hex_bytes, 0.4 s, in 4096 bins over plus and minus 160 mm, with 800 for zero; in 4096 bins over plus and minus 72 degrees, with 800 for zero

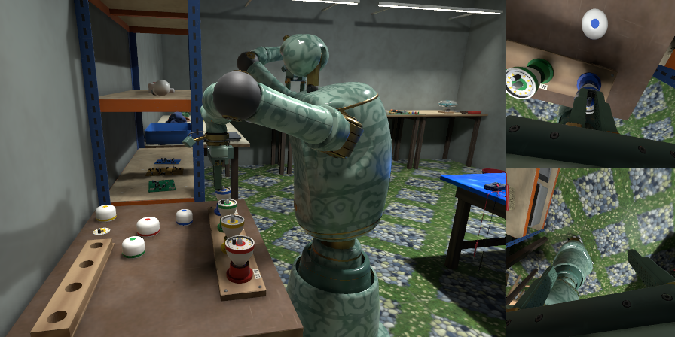R 202 75 1553, 0 100 -1, 65 1 76, 110. L -101 300 897, 0 100 0, -24 0 97, 12. Base. Camera 411, 0 27 96, 100 -2 0

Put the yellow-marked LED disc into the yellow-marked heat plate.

8008008008008008000009E96DC7948017FF6ACC95800800800
